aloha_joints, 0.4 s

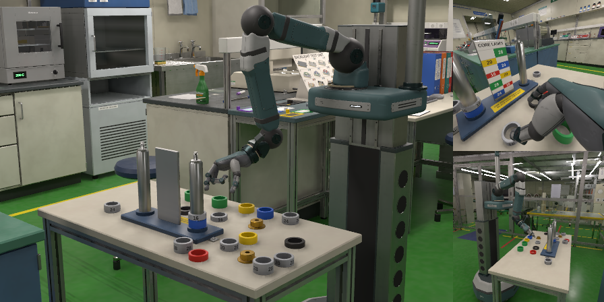R joints 20 65 129 -70 59, 513 -126 85, 64 31 -70, 45 -89 2, 44, tips 16 6 125, 15 87 125, 6 44 73. Torso joints 737. Base. Camera 1730 1159 593, -68 -70 -22, -72 70 -1
[0.350, 1.131, 2.247, -1.230, 1.023, 0.46, 0.016, 0.006, 0.125, 0.015, 0.087, 0.125, 0.006, 0.044, 0.073, 0.737, 0.000, 0.000, 0.000]

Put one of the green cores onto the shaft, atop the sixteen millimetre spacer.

[0.564, 1.228, 2.329, -1.391, 1.027, 0.46, 0.016, 0.006, 0.125, 0.015, 0.087, 0.125, 0.006, 0.044, 0.074, 0.738, 0.000, 0.000, 0.000]
